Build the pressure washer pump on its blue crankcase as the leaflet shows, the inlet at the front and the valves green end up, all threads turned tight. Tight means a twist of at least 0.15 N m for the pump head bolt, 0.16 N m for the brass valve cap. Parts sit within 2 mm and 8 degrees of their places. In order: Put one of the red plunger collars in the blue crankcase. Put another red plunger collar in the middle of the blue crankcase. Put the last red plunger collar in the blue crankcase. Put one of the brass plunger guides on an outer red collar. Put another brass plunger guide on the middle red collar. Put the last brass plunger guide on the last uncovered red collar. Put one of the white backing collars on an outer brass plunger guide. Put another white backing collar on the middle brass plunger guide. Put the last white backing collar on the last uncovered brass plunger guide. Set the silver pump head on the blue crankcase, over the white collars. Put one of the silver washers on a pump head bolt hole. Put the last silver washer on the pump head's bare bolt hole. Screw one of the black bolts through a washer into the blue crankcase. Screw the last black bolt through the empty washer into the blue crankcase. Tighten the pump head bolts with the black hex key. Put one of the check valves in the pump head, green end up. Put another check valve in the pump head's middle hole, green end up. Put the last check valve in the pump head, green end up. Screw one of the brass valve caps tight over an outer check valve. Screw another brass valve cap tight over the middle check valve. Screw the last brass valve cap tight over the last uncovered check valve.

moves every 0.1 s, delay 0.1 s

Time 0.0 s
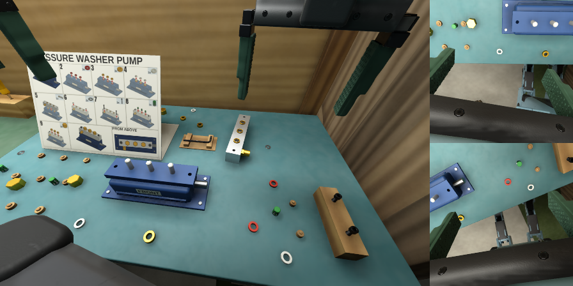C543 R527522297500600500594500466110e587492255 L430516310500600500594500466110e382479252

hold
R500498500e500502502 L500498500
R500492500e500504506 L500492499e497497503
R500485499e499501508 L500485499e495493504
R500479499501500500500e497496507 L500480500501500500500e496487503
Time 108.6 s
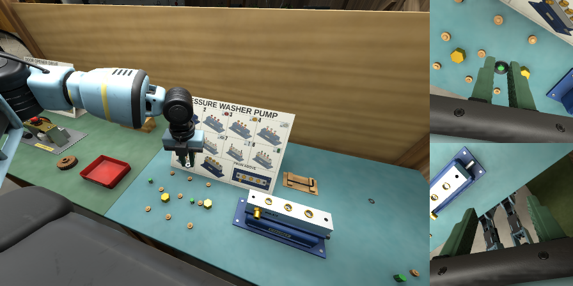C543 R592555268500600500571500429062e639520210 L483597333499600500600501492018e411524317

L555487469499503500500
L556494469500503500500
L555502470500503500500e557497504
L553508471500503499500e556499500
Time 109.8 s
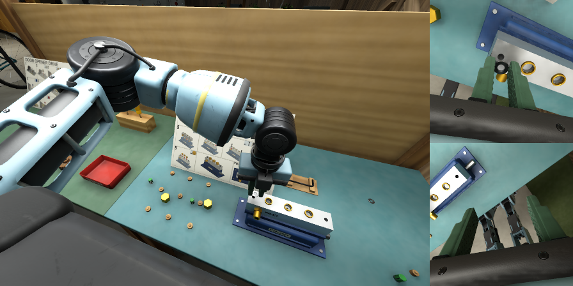C543 R592555268500600500571500429062e639520210 L531595307500600499599500483018e457521321

L499510503501500500500
L499511503
L499509501
L500507500
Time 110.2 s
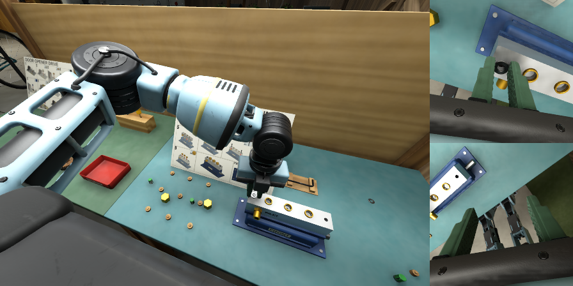C543 R592555268500600500571500429062e639520210 L531599308500600500599500483018e457523321

L500505500500500500511
hold
L500501500
hold
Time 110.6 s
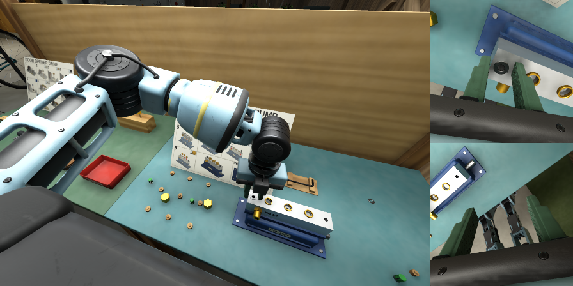C543 R592555268500600500571500429062e639520210 L531601308500600500599500483029e458525321

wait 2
R505505505 L500492500
R512511511500500500471 L498482500e496487498
R521521521500499500500 L489469502500498500500e484479498
R529530529 L477460503500497500500e472476498
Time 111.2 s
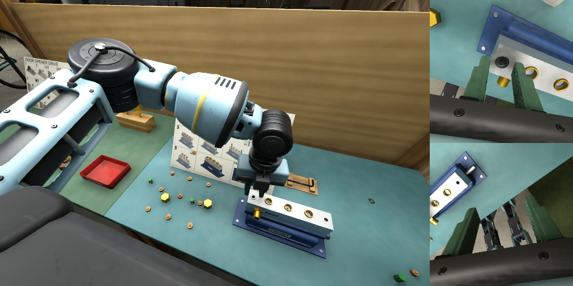C543 R595557271500600500571500429058e640521211 L530597308500600500599500483029e457522321

R534535534500499500500 L462460505500495500500e457478498
R537537537500498500500 L451466506499494501500e448481496
R538538538 L445470506499495501500
R538538538501498499500 L444472506500495500500
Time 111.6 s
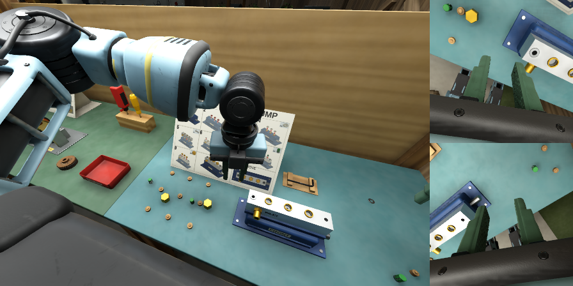C543 R611574287499600499572500431033e640527215 L512579310500600500600500491029e439512320

R537538537 L444474506500494500500
R537538537501498500500 L444473507500494501500
R538538538501498500500e491512530 L443473507499494501500e444499477
R537539538501498499500e488513533 L444474507499494501500e447502474
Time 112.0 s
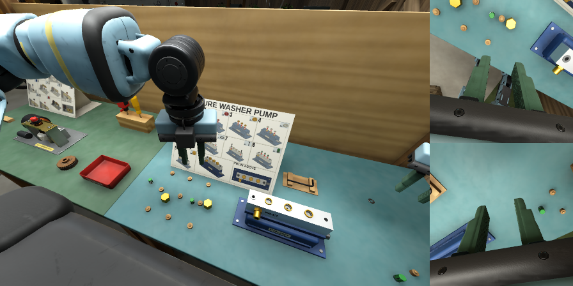C543 R626589301499600499574500433033e638533225 L490568313501600501600499498029e412510313

R534543535e485518534 L447475507500494501500e452507474
R529549530501498500500e483524534 L452478506500495501500e460510476
R521552522e484526528 L464484504500497501500e473508482
R513553513501499499500e486527521 L478491503500498501500e485505489
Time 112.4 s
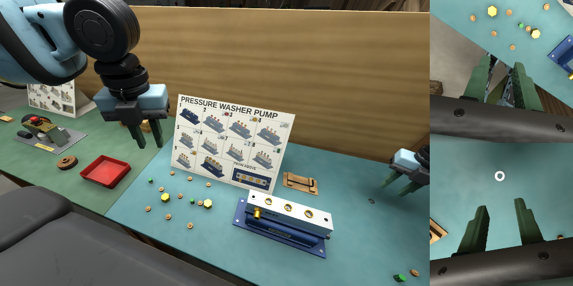C543 R642611316499600499576500435033e632541240 L465556315501600500600499507029e391513302

R507540507501499499500 L490495502
R502525504
R500513502
hold
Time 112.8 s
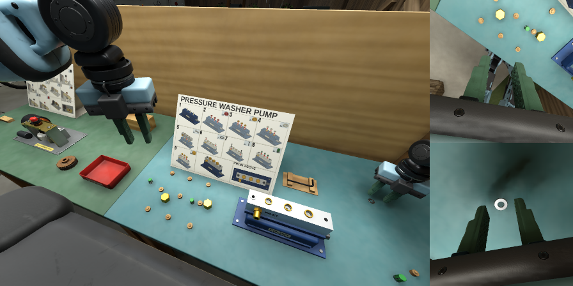C543 R645627319500600500577500436033e627551247 L461555316500600501600500509029e386514299

hold
hold
R498503499
R497506497
R497507497
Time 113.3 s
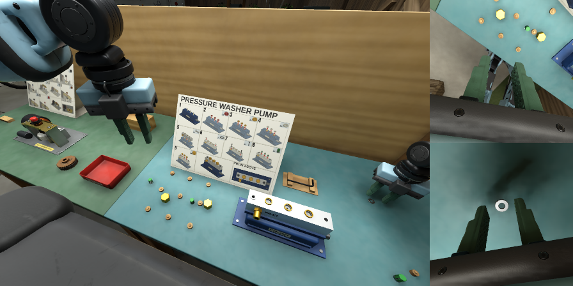C543 R645627319500600500577500436033e627551247 L461555316500600500600500509029e387514299

R498507498
R498508499
R499509500
R500506500
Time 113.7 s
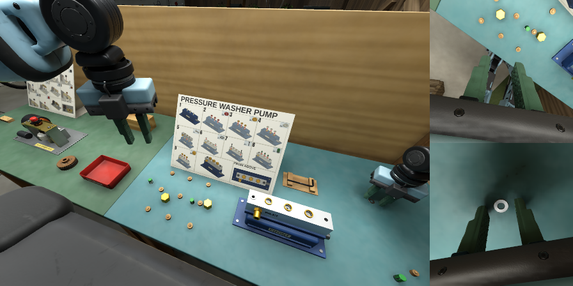C543 R644630318500600500577500436033e627553246 L461555316500600500600500509029e387514299

R500503500
R500502500500500500475
hold
hold
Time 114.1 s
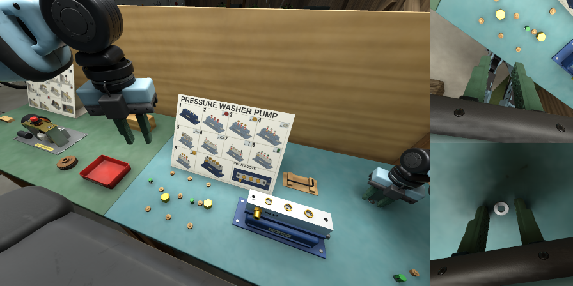C543 R644632318500600500577500436031e626554247 L461555316500600501600500509029e387514299

hold
hold
hold
hold
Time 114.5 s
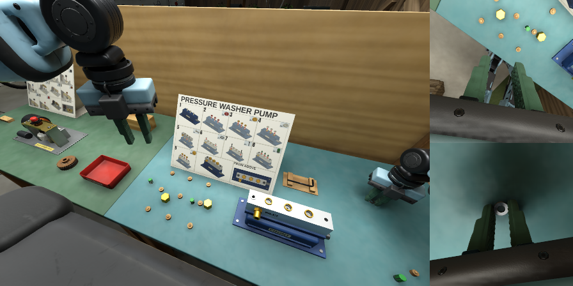C543 R644632318500600500577500436017e626554247 L461555316500600500600500509029e387514299

R500493500
R498482499500499500500
R491465497500498500500
R481455492500498500500e514473483
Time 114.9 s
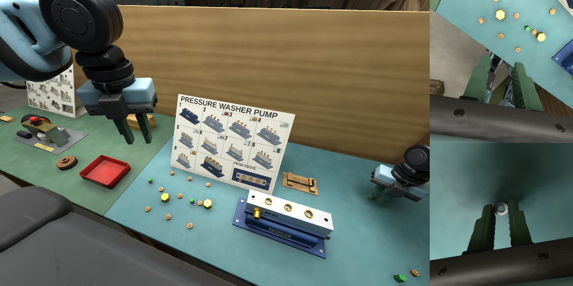C543 R642627317500600500577500436017e627552245 L461555316500600500600500509029e387514299

R467455486500497500500e515472478
R455462481499497501500e512478479
R449467479499496501500
R447470478499496501500
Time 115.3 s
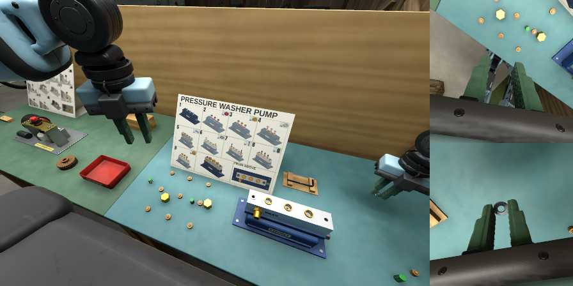C543 R627608311500600501580500440017e634541237 L461554316500600500600500509029e387514299

R445472477498496501500
R445473478499496500500
R443480477499496500500e498487502
R441488476499496501500
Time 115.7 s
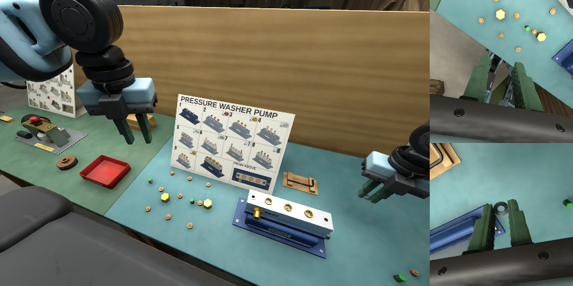C543 R603596302501600500584500445017e635535232 L461555316500600500600500509029e387514299

R444499477499497501500
R449509480500497500500
R462510485500497500500
R476507490
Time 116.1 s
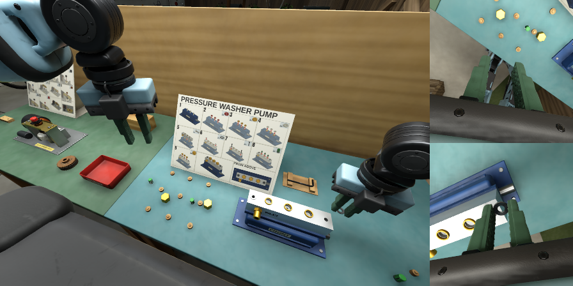C543 R579596293501600500586500450017e633533237 L461555316500600500600500509029e387514299

R489504496
R497502499
hold
R500500500
hold
